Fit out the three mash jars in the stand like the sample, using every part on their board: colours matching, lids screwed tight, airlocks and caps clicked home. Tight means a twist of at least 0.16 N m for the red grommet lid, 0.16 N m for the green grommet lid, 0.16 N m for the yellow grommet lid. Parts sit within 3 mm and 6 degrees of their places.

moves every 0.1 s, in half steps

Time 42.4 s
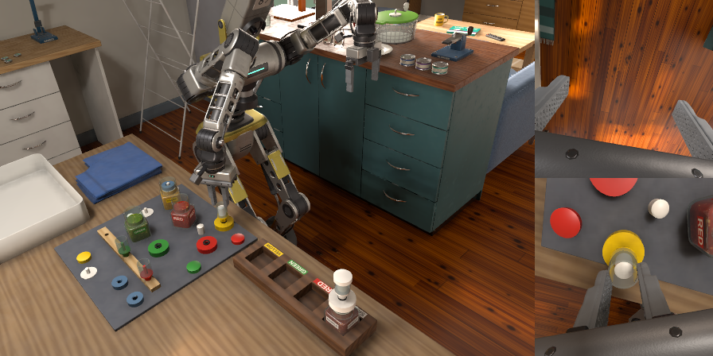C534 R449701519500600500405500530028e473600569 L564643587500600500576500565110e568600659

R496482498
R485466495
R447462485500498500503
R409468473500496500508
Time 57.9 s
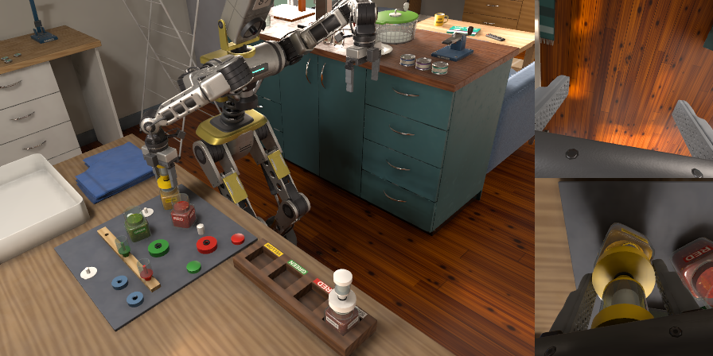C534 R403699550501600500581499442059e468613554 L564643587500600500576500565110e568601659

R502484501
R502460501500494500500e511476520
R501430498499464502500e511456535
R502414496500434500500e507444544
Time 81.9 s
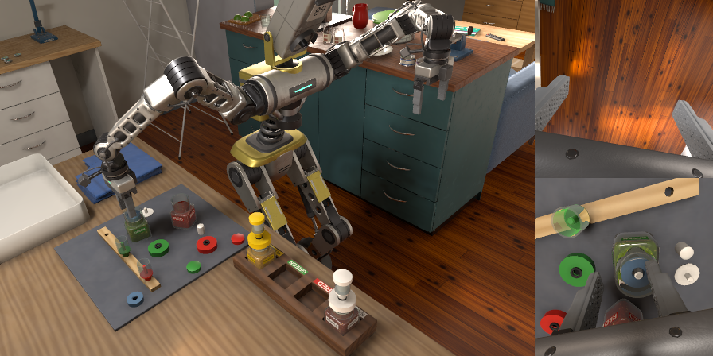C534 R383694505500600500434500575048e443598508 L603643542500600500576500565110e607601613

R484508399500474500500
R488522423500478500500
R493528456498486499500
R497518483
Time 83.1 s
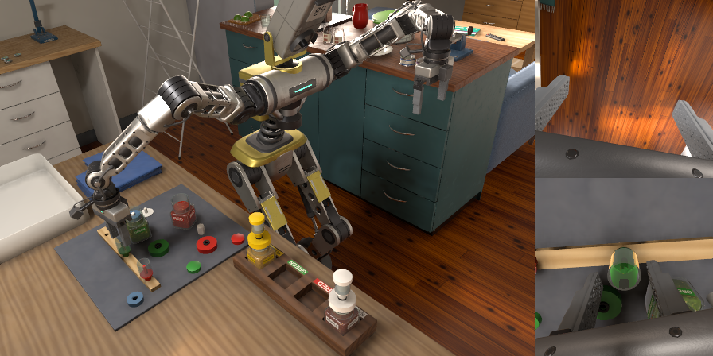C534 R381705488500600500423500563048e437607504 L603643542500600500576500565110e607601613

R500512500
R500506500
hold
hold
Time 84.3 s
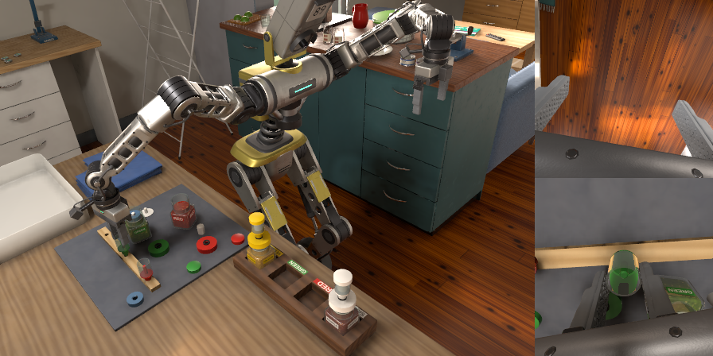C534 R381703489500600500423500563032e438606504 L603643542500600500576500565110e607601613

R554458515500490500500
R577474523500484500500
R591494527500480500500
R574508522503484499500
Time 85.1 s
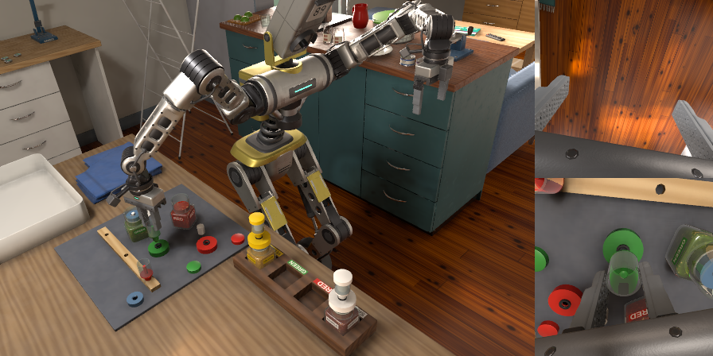C534 R403699495500600500413500550032e453594508 L603643542500600500576500565110e607601613

hold
R501512498
R503520499
R501522498
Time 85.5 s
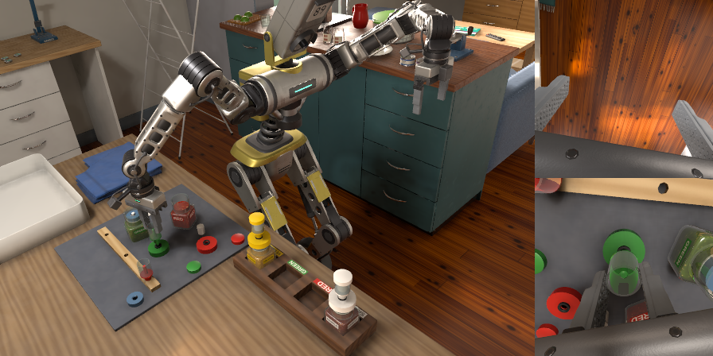C534 R403702495500600500414500550032e452595508 L603643542500600500576500565110e607601613

R500518500
R500514500
R500510500
R500510500
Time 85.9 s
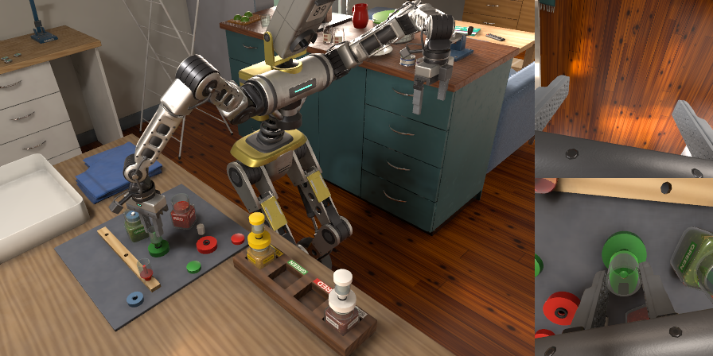C534 R403704495500600500414500550032e450596507 L603643542500600500576500565110e607601613

R500514500
R500522500
R500526500
R500526500
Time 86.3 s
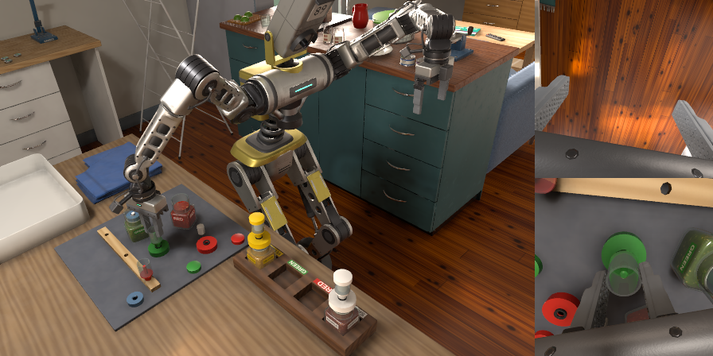C534 R403705495500600500414500550032e450596507 L603643543500600499576500565110e607601613

hold
R500520500
R500512500
R500510500
R500506500500500500513
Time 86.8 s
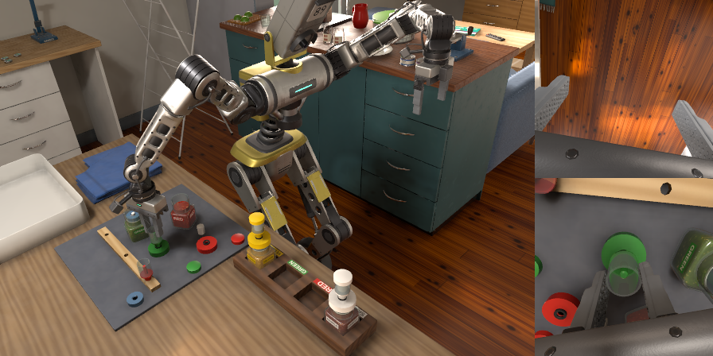C534 R403705495500600500414500550032e450596507 L603643542500600500576500565110e607601613

hold
hold
hold
R502496501
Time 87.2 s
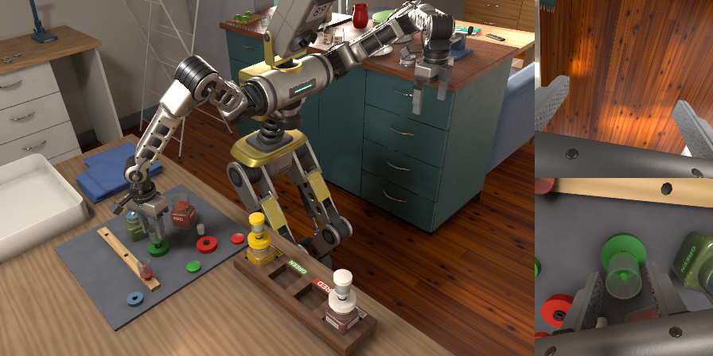C534 R403705495500600500414500550045e450596507 L603643542500600500576500565110e606601613

R500476500
R496454505
R480438526500496500497
R460436550501492498500
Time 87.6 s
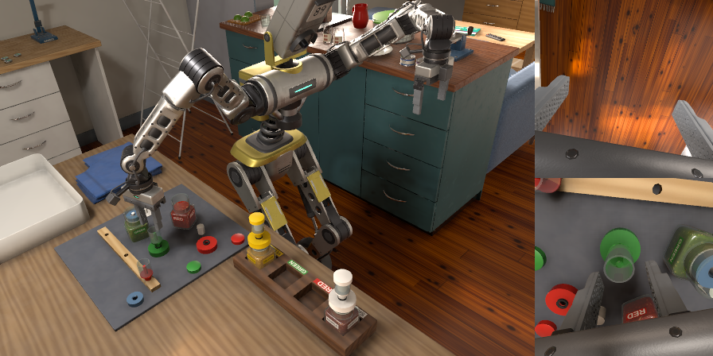C534 R401697497499600500413500549042e453592510 L603643542500600500576500565110e607601613

R438454575501486498494
R422478592500480500492e450502513
R418504601500478500500e444532488
R420524596502476501500e436554476
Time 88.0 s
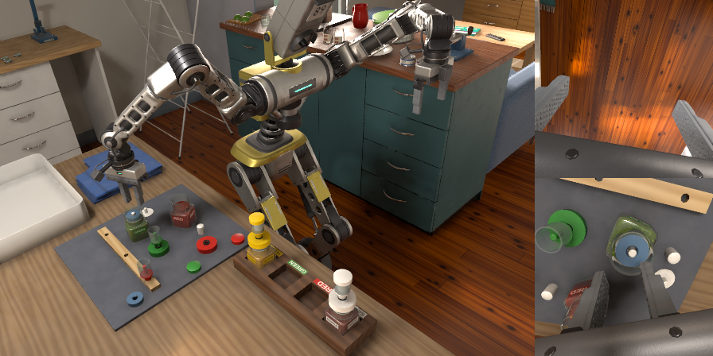C534 R385691516500600499407501537034e443592513 L603643542500600500576500565110e607601613

R432554579502476501500e426568478
R447578560500478500500e427570487
R471576535500482500500e443556495
R490558513501488503500e469538495
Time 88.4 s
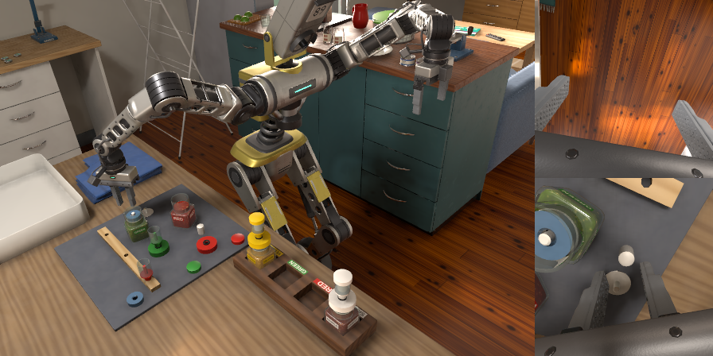C534 R374705530501600500402501522034e428606510 L603643542500600500576500565110e607601613

R499532502501494503500
hold
hold
R500500500
R500502500
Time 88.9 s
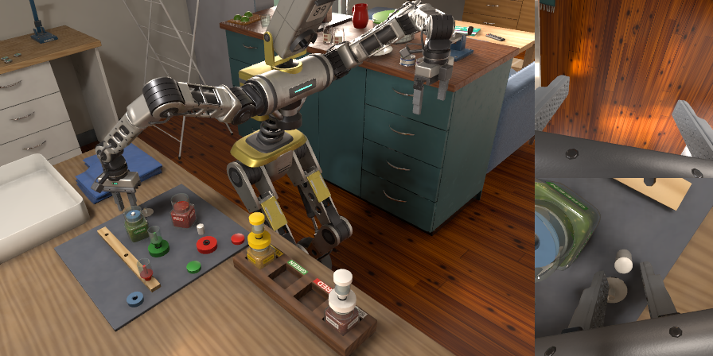C534 R374709530500600500402500519034e426609509 L603643542500600500576500565110e607601613

R500512500
R501522498
R501524498
R500522500
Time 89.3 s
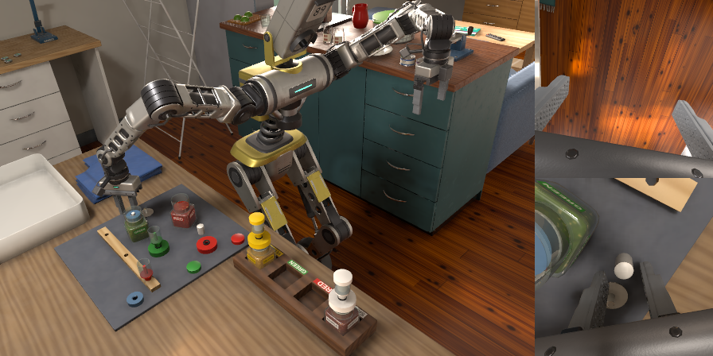C534 R374712530500600500402500519034e425610510 L603643542500600500576500565110e607601613

R500516500
R500510500500500500480e499512493
hold
hold
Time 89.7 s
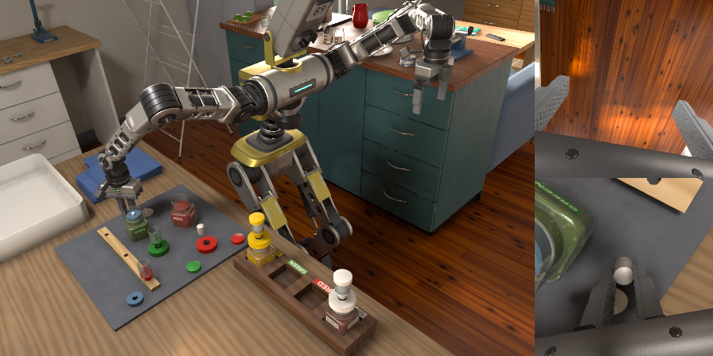C534 R374715530500600500402500519020e424612509 L603643542500600500576500565110e607600613

hold
R500498500498500499494
R501478498
R501450498
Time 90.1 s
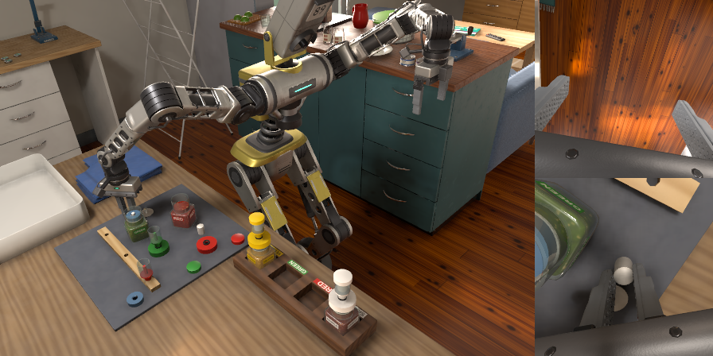C534 R374712530500600499402501519020e425611509 L603643542500600500576500565110e607601613

R506414492502494501500
R514392482502490501500
R532398462500486500500
R553420440501480498500
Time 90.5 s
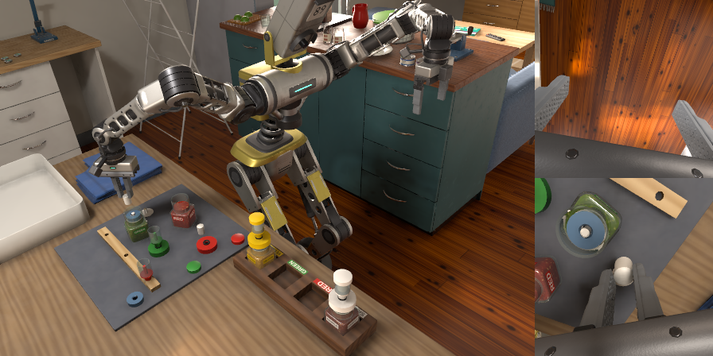C534 R378692525499600500401499513020e438601507 L603643542500600500576500565110e607600613

R569452419501478498500
R580478404501478498500
R584500399501478498500
R580514404498478499500
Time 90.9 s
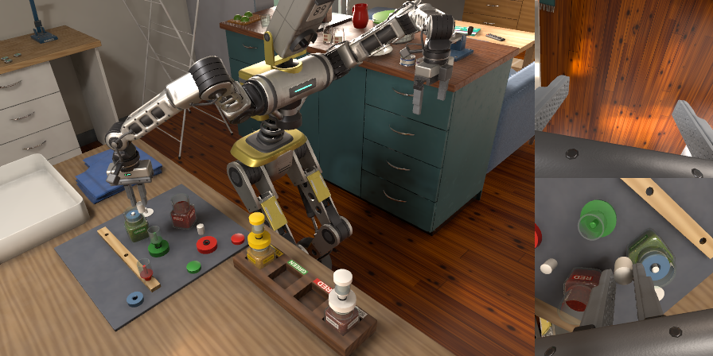C534 R396687503500600501400500493020e458597505 L603643542500600500576500565110e607600613

R557524431498484499500
R533530460498490499500
R515520480498494499500
hold
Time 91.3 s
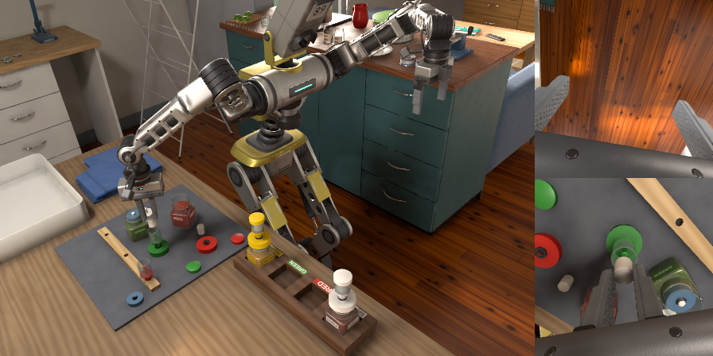C534 R403691495500600500401500486020e464598504 L603643542500600500576500565110e607600613

R500500500
hold
R498504499
R498516499
R497528501
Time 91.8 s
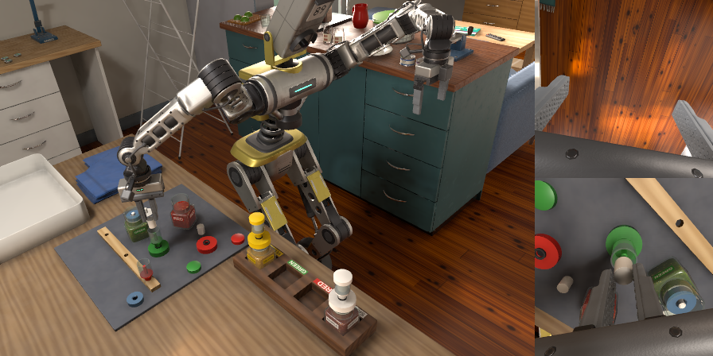C534 R403693495500600500401500486020e463598503 L603643542500600500576500565110e607600613

R497534501
R500532500e491518490
R501524498
R500516500
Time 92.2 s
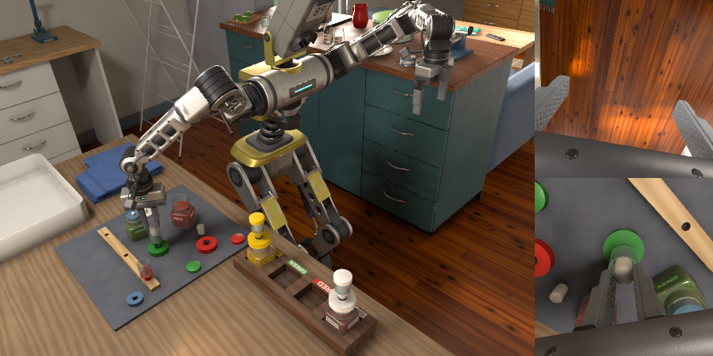C534 R403699495500600500401500486020e461602501 L603643542500600500576500565110e607601613

R500510500
R500506500
hold
R500500500500500500510
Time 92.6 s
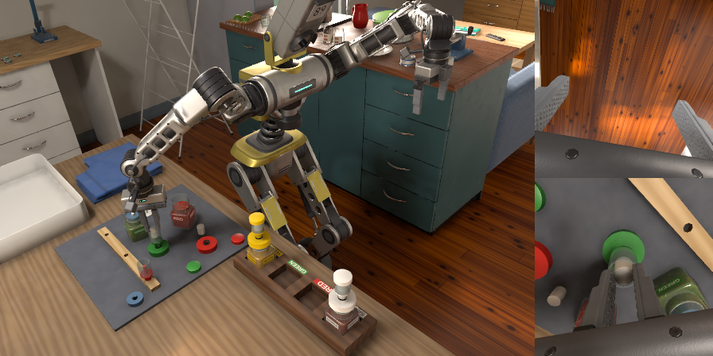C534 R403701495500600500401500486020e460602501 L603643542500600500576500565110e607601613

R500500500500500500508
hold
hold
R500498500
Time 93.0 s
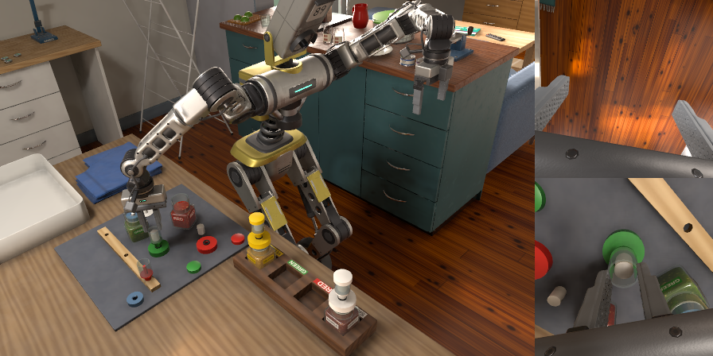C534 R403701495500600500401500486028e460602501 L603643542500600500576500565110e607601613

R503486497
R516474489500498500512
R548474466500494500500
R577484445500490500521
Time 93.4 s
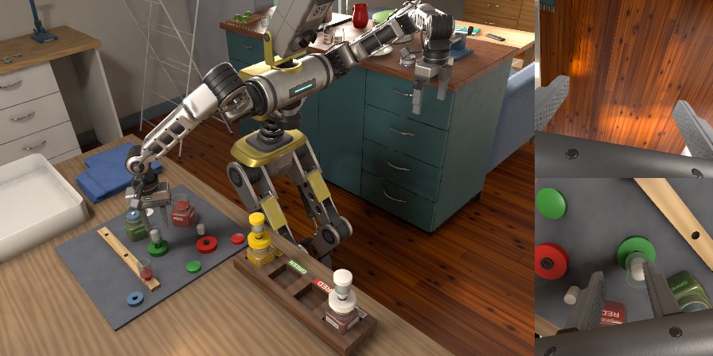C534 R410696490500600500401500483052e466600502 L603643542500600500576500565110e607601613

R594502432500484500500
R595520428500480500500
R579550441500480500500
R558574458500480500500
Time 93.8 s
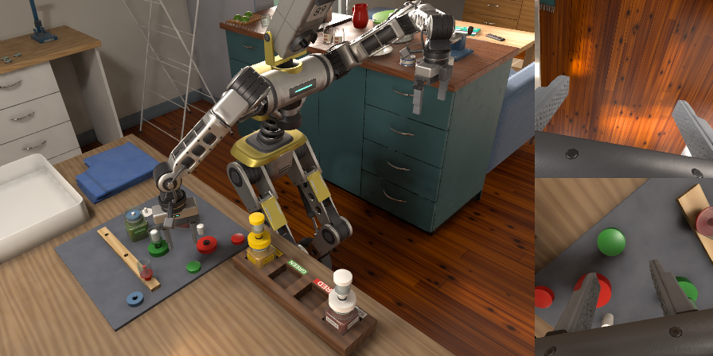C534 R428704476500600500405500469053e480604502 L603643542500600500576500565110e607601613

R532572477501484498500
R510554491501490498500
R501528498498494499500
R500508500
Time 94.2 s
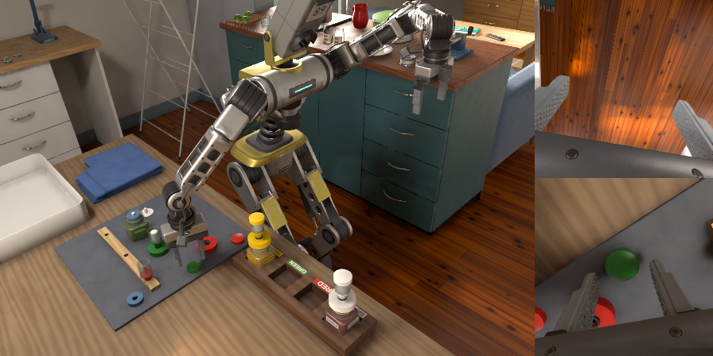C534 R431713474500600500407500462053e478610498 L603643542500600500576500565110e607601613

hold
hold
R502514501
R502526501
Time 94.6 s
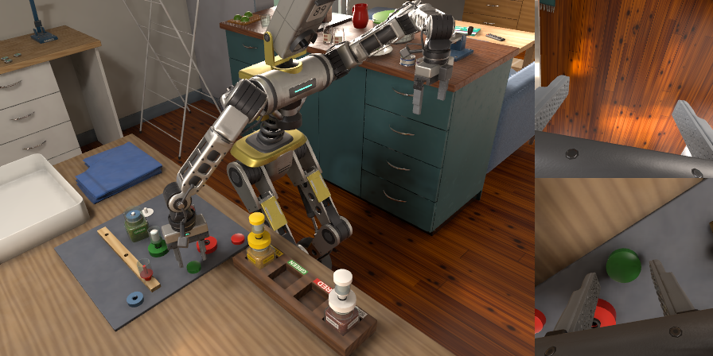C534 R431715474500600500407500462053e478610498 L603643542500600500576500565110e607601613

R502530501
R502526501
R500518500
R500510500
